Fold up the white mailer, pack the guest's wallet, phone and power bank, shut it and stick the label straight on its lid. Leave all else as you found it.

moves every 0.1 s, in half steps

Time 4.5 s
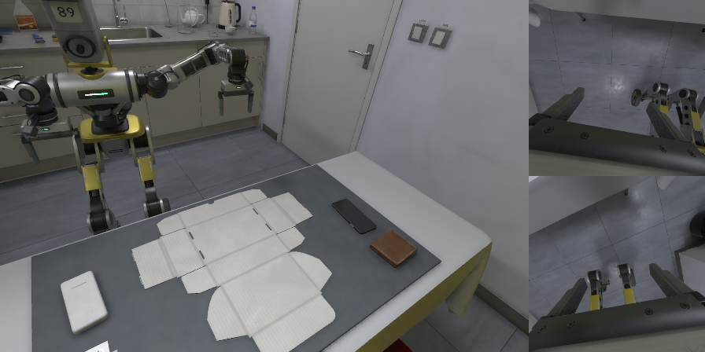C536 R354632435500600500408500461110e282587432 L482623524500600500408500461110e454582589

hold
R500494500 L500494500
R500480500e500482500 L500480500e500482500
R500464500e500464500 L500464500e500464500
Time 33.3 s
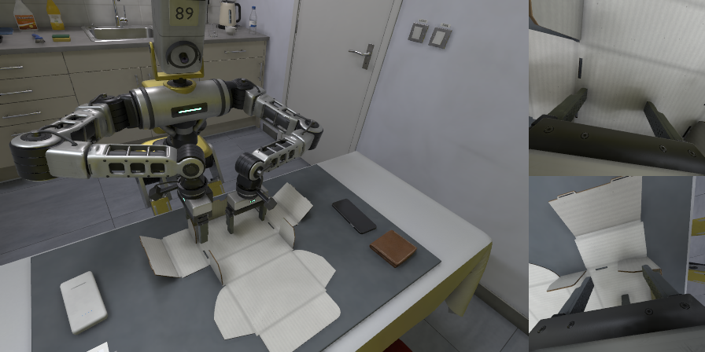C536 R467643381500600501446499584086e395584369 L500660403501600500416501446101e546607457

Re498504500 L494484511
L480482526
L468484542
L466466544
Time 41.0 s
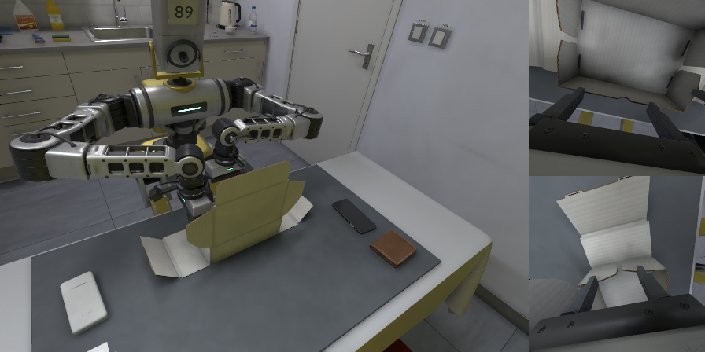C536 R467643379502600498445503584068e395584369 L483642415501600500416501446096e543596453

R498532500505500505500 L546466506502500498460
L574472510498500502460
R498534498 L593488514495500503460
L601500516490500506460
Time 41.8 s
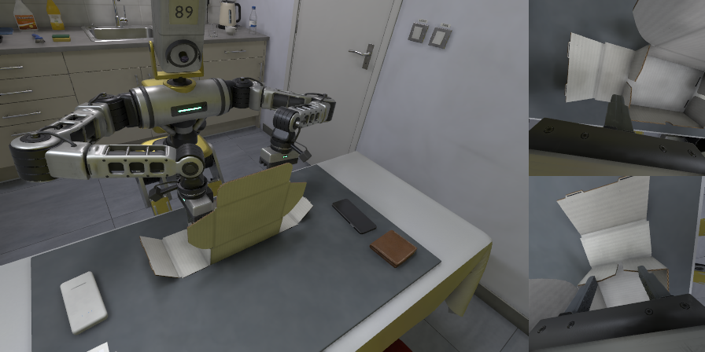C536 R467643379502600498445503584072e395584369 L522637422493599486417487445000e561597487

R499534496 L595508533484498509500
L592510539484498509500e504498622
L588514538486498509500
L584530529488498508500
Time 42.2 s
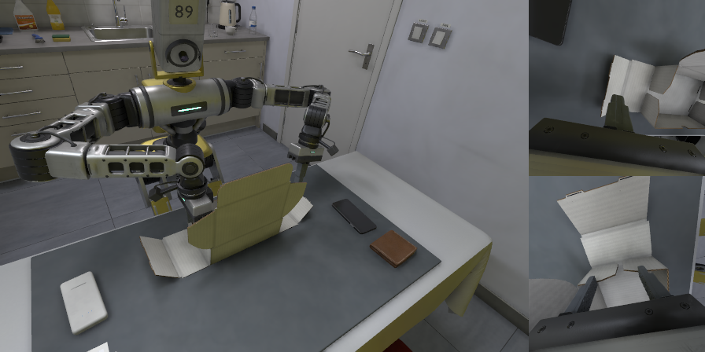C536 R467643379502600498445503584073e395584369 L542639431487596474420474446000e562597513

L572548516489498506500
L547570492493500505500
L521584470498500502500
L488574454
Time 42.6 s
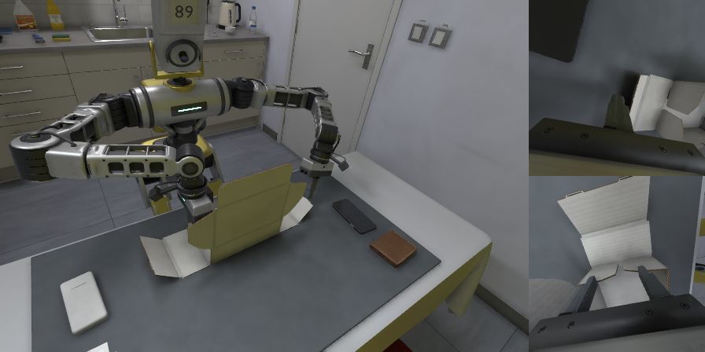C536 R468643379502600498445503584073e395584369 L549654429484594469420470448000e561601518

L466552451
L458528458
L456514466500500500500
L468500477498500500500
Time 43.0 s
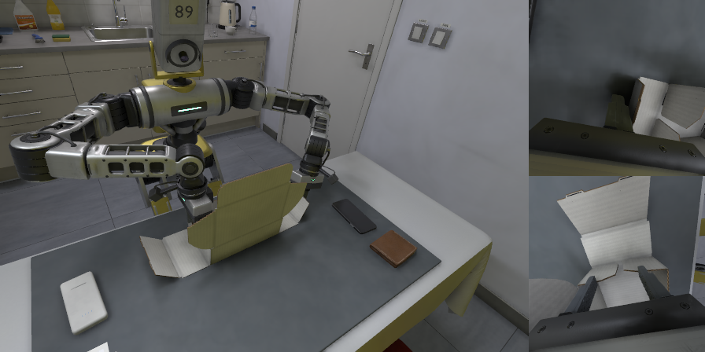C536 R468643379502600498445503584073e395584369 L540659421485594469420470448000e562605509

L479492483498498500500
L488478487495498497500
L492468490493498494500
L490462492491496494500e503482507
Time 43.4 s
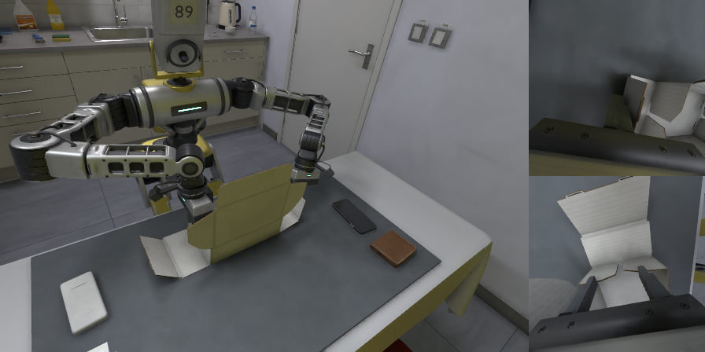C536 R467643379502600498445503584073e395584369 L538653419488593464420470448000e562605508

L483458486489494494500
L477458483487494493500
L472460477487496493500
L467466474488496491500
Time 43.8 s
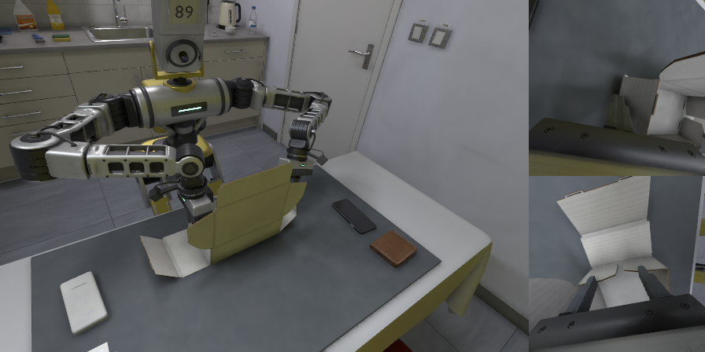C536 R468643379502600498445503584073e395584369 L532644416496589455421470447000e563602507

L463472473488496491500
L463478471490496492500
L461482471492496488500
L461488471495496487500
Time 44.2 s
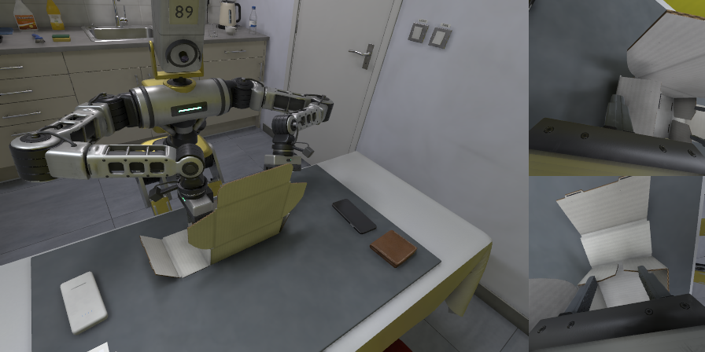C536 R468643379502600498445503584073e395584369 L524638410505585448420473447000e562602499

L461492471497498485500
L463492471504498482500
L463494473508498483500e485484421
L470498477509500486500
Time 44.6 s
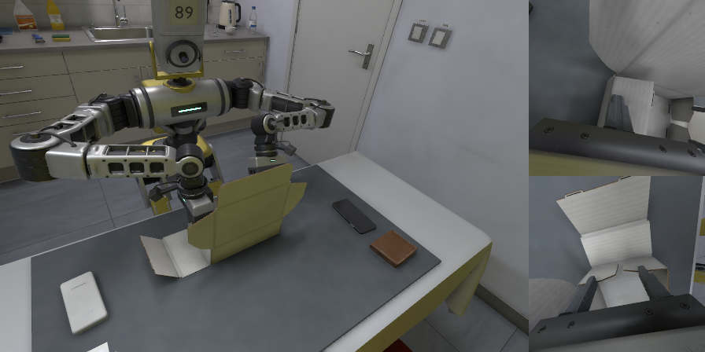C536 R468643379502600498445503584073e395585369 L516636405517585450418484445000e560600482

L481500484508500490500
L490500490
hold
hold
hold
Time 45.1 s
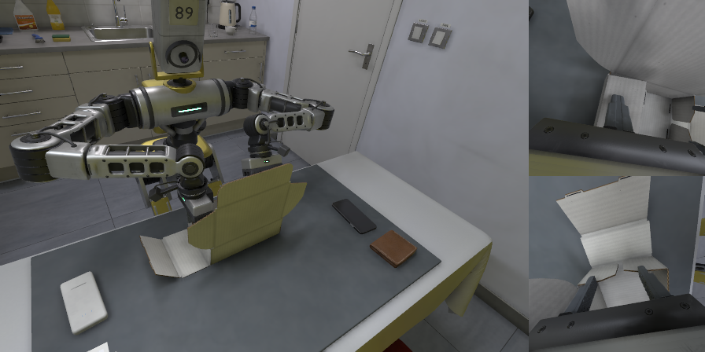C536 R468643379502600498445503584073e395585369 L514636404519586452417488445000e558599476

hold
hold
L504506493
L504508493
hold
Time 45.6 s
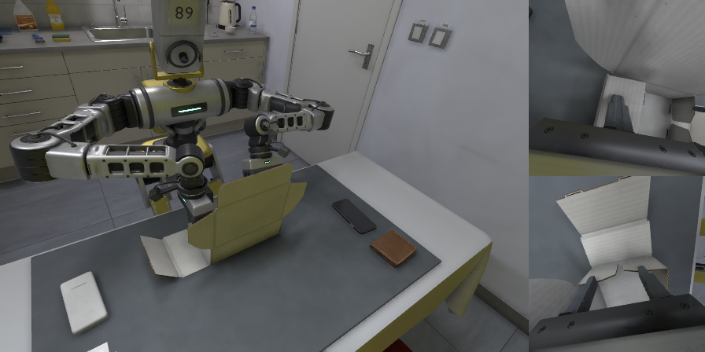C536 R468643379502600498445503584073e395585369 L514636403519586452417488445000e558599476

L503506495
hold
hold
L503504497502502498500
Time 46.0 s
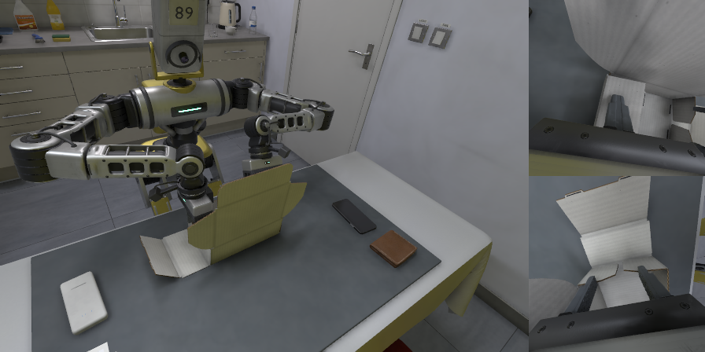C536 R468643379502600498445503584073e395585369 L514637403519586453417488445000e558599476

L504506499503502497517
L506508499503500495500
L508512500506500491539
L506514499508500490500
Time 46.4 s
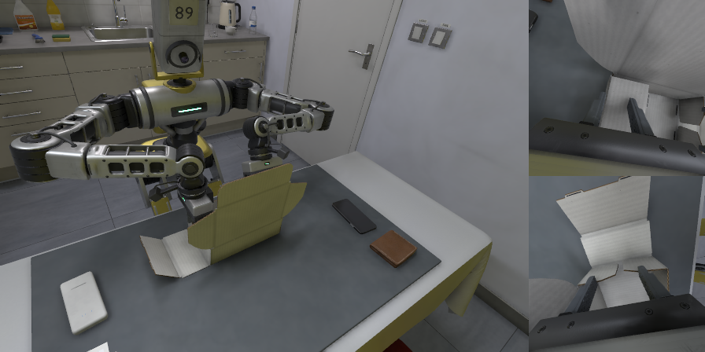C536 R468643379502600498445503584073e395585369 L515638404524586455416494445039e557599475

L504518499508500492517
L502526498506500493500
L502534498
L502536498502500498500
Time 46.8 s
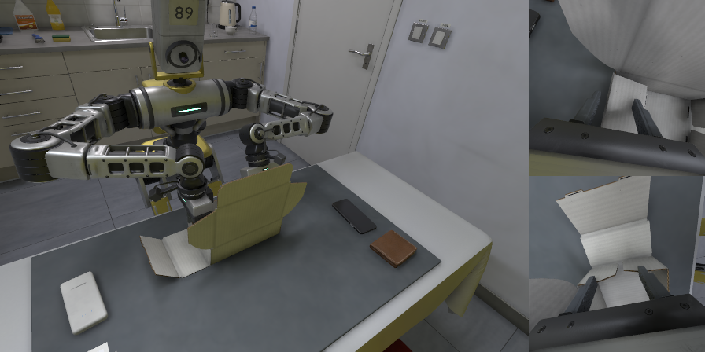C536 R468643379502600498445503584073e395585369 L516643404527586458416500445056e556600473

L504536499502500500492
L504536499
L506534499502500500485
L510530502
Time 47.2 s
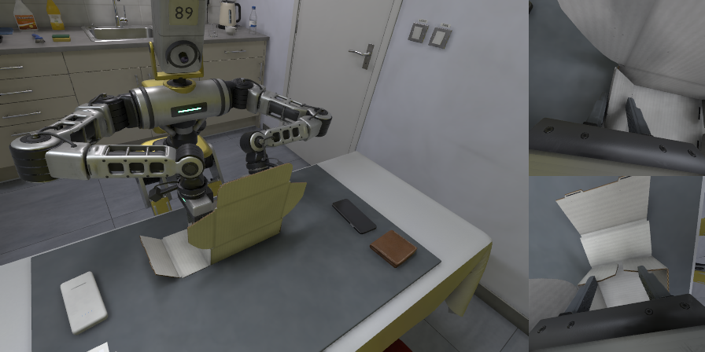C536 R468643379502600498445503584072e395585369 L516649405527587458416500445033e556604474

L512526503500500500490
L512518503500500500484
L513514505502500498487
L512508503
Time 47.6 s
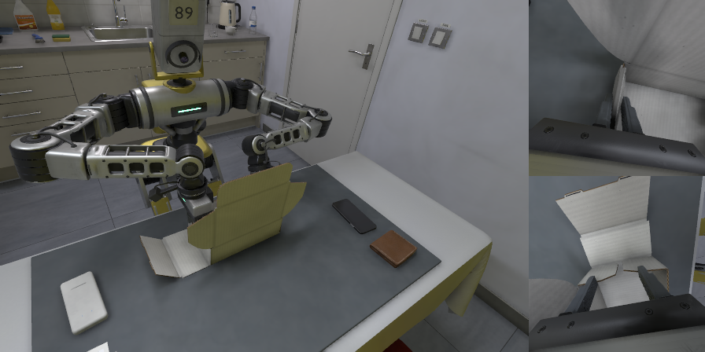C536 R468643379502600498445503584072e395585369 L517652405527586457416499446016e557605476

L510504502502498498492
L508512502
L508524502
L506538499e501508504
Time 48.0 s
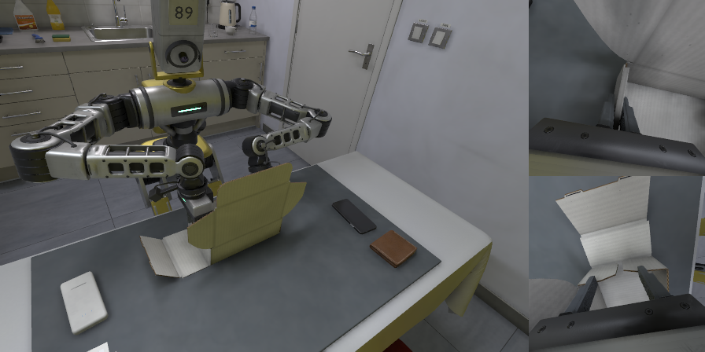C536 R468643379502600498445503584072e395585369 L518653406528586457416500445010e557606477

L506550499504500501497
L504548499
L504546499
L504544501
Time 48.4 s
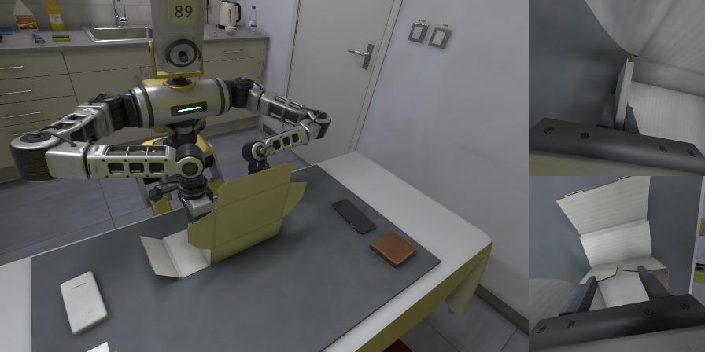C536 R468643379502600498445503584072e395585369 L518657406528586457416500445009e557607477

L504546499
L504544499
hold
hold
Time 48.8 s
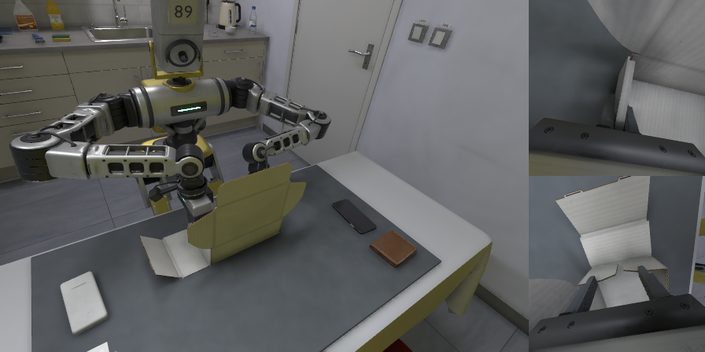C536 R468643379502600498445503584072e395585369 L518658406527587459416500445010e557608477

L505538497
L505528497
L505516497
L505508497
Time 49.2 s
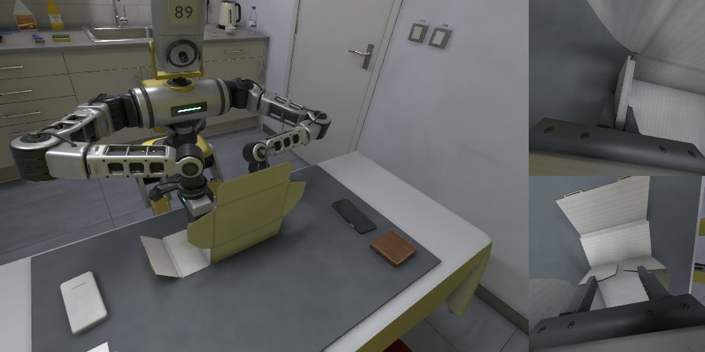C536 R468643379502600498445503584072e395585369 L518658406527587459416500445009e557608477

R499534496 L505504495
R499534496503500505500 L505502495
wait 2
R498534498
R496534499
R496534501
R493530503
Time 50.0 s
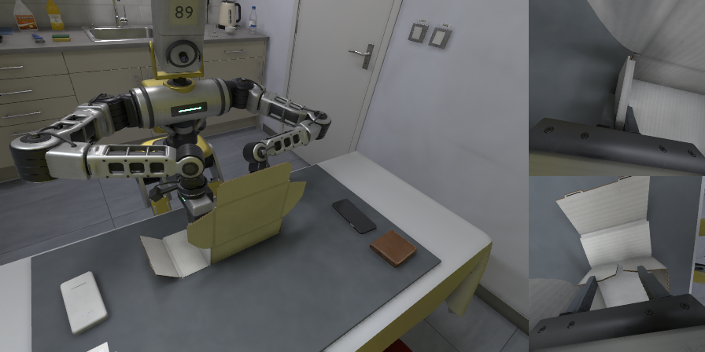C536 R468643379502600498445503584071e395585369 L518658406526587459416500445009e557608477

R493514503
R489496502503498505460
R470478495502490502460
R452462485497480495460
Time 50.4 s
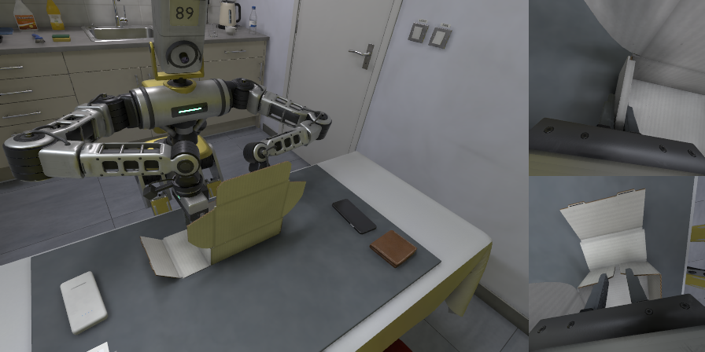C536 R463639378501600499441501581031e393584369 L518658406527587459416500445009e557608477

R436474474493462492469
R428494466490442490500
R433504459488432487500
R444506457488430487500
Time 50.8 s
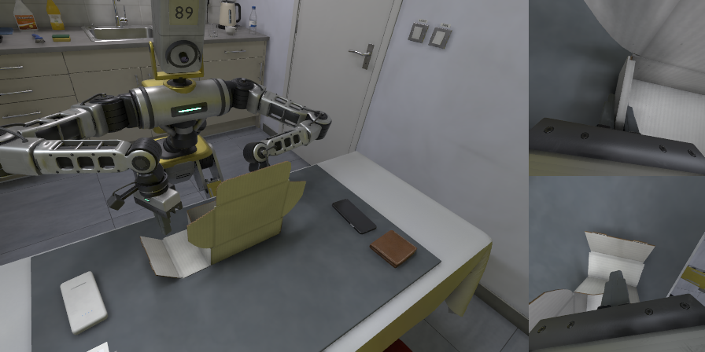C536 R448638371512599494413513548000e372586373 L518658406527587459416500445009e557608477

R450506458488430487500
R452506459488430487500e425516535
R454510459488428487500e433512536
R458518458488428487500
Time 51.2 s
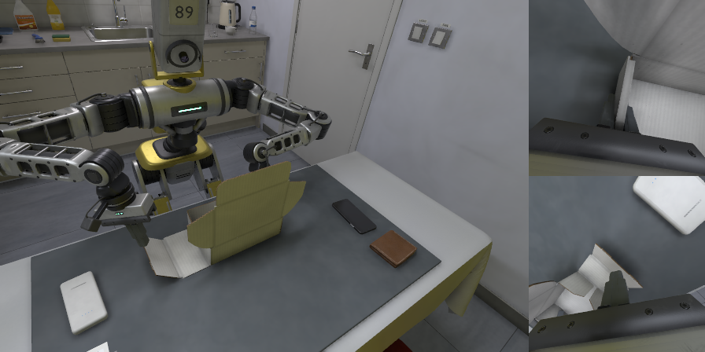C536 R438639362525597495403525496000e356589380 L518658406527587459416500445009e557607477

R468536458487430487500
R484554462487432487500
R510572474490444490500
R534578485493460492500
